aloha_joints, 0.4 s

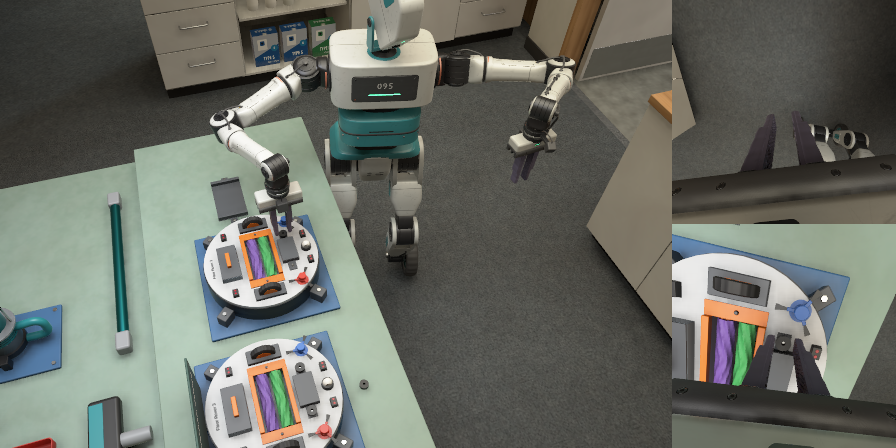R joints 71 55 -63 96 -100 103 18, 482 -328 120, 0 0 -100, -31 95 0, 29. L joints 112 78 -96 110 100 -103 52, 383 399 208, 0 0 -100, 32 -95 0, 25. Torso joints 364. Base. Camera 1573 -201 1440, -64 2 -77, 4 100 -1
[1.950, 1.368, -1.675, 1.926, 1.738, -1.795, 0.904, 0.20, 1.246, 0.966, -1.092, 1.667, -1.741, 1.794, 0.322, 0.23, 0.364, 0.000, 0.000, 0.000]

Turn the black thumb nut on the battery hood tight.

[1.949, 1.368, -1.675, 1.926, 1.738, -1.794, 0.903, 0.20, 1.241, 0.983, -1.104, 1.669, -1.731, 1.776, -0.078, 0.23, 0.364, 0.000, 0.000, 0.000]
